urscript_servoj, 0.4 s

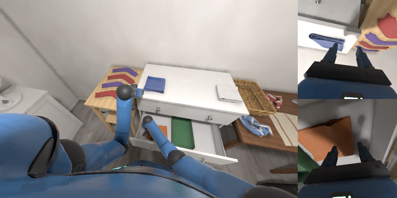R joints -41 20 60 -6 -76 43, 455 81 66, 12 -3 -99, 0 100 -3, 62. L joints -6 14 138 -4 -108 4, 538 180 466, 69 -2 -72, 0 100 -2, 58. Torso joints 608. Base. Head 11 52. Camera 104 15 964, 61 12 -78, 20 -98 0
servoj([-0.7184, 0.3420, 1.0535, -0.1084, -1.3287, 0.7429]) # right
rq_move(86) # right
servoj([-0.1065, 0.2396, 2.4075, -0.0613, -1.8831, 0.0707]) # left
rq_move(97) # left
set_torso([0.608])
set_base([0.000, 0.000, 0.0000])
set_head([0.2000, 0.9004])

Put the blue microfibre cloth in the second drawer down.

servoj([-0.6994, 0.2328, 1.4189, -0.1151, -1.5210, 0.7017]) # right
rq_move(94) # right
servoj([-0.1070, 0.2393, 2.4079, -0.0622, -1.8830, 0.0707]) # left
set_base([0.000, 0.000, -0.0002])
